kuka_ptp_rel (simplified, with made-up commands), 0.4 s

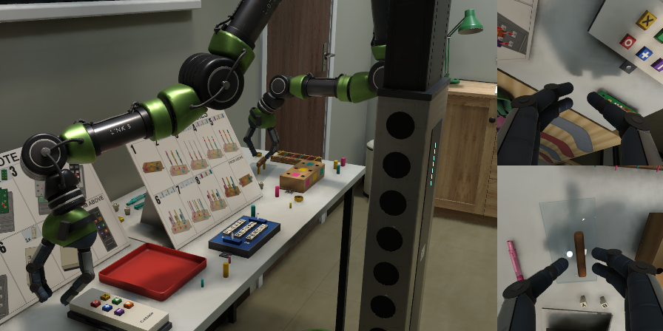R joints 5 -19 105 12 -47 161, 399 -230 71, 0 0 -100, -99 -16 0, 31, tips 0 -24 145, 12 24 147, -12 23 146. L joints 61 31 48 -27 -95 -28, 300 752 93, 6 34 -94, -89 -40 -21, 18, tips 0 18 146, 12 -17 147, -12 -16 146. Torso joints 762. Base. Camera -381 1338 604, 44 -84 -31, -88 -47 1

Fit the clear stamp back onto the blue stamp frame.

R: PTP_REL {A1 -0.16, A2 0.11, A3 -1.13, A4 -0.45, A5 1.09, A6 0.62}
R: GRIP(33.8)
L: GRIP(18.0)
